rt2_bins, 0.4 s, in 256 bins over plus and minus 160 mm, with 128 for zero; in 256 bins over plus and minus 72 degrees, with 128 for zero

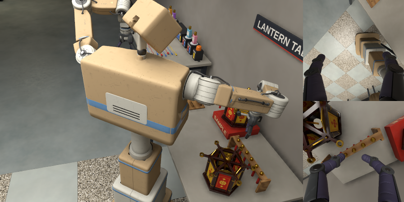R 350 -488 260, -1 2 -100, 99 11 -1, 37, tips 0 -27 146, 0 26 147. L 352 280 545, 0 0 -100, 0 -100 0, 126, tips 0 75 146, 0 -74 147. Base. Camera -760 -415 1231, 71 34 -62, 44 -90 2

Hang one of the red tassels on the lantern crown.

0 157 123 65 128 128 114 181 128 128 128 128 128 128 128 128 128 128 128 128 0 128 128 128 128 128 128 128 128 128
